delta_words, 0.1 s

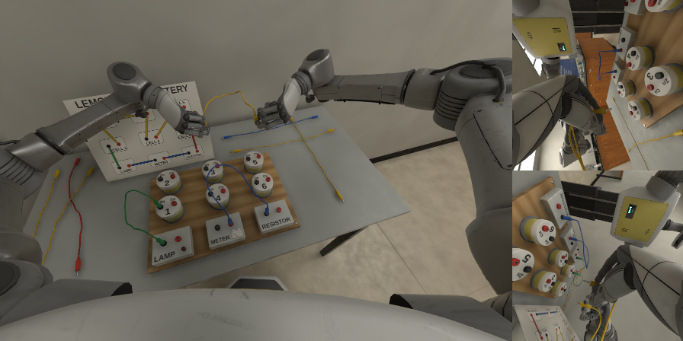R 1 361 447, -90 44 1, -2 -1 -100, 0, tips 18 40 122, 19 60 124, 7 49 67, -11 47 60. L -150 386 449, 75 55 35, -42 0 91, 0, tips 18 -41 121, 19 -63 123, 7 -49 68, -11 -47 60. Base. Camera 615, 0 81 59, 100 0 0

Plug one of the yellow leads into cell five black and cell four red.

R left 19 down 50 away 1 ccw 4t499509496i502491496m500500500r500500500 L down 1 tipaway 0t501489496i502512494m500501500r500500500 B500500500
